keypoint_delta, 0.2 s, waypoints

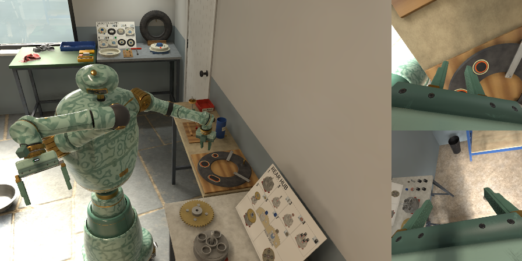R -416 687 666, 40 73 -56, -87 11 -48, 110. L 116 1065 1462, 5 99 10, 92 -1 -40, 36. Base. Camera 1131, 3 54 84, 100 -5 0

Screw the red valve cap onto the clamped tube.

R500500500 L498500519498500506492500488 B500500500
